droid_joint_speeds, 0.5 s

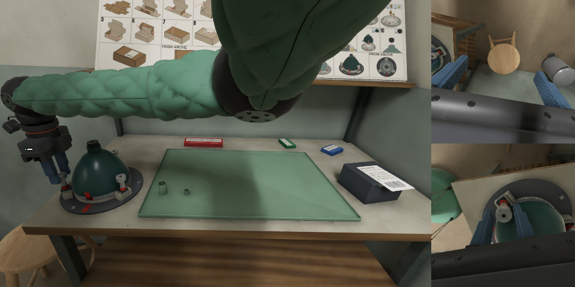R joints 55 8 -86 81 55 -84 158, 690 186 77, 0 -1 -100, 99 10 0, 33. L joints 19 70 -30 124 69 -93 42, 571 438 296, 0 0 -100, 0 100 0, 110. Torso joints 930. Base. Camera 256 -224 401, 90 -1 -44, 1 -100 3

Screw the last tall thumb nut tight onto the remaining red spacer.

[0.09, 0.01, -0.11, 0.02, 0.10, 0.09, -0.74, 0.72, 0.00, 0.00, 0.00, 0.00, 0.00, 0.00, 0.00, 0.00, 0.003, 0.000, 0.000, 0.000]
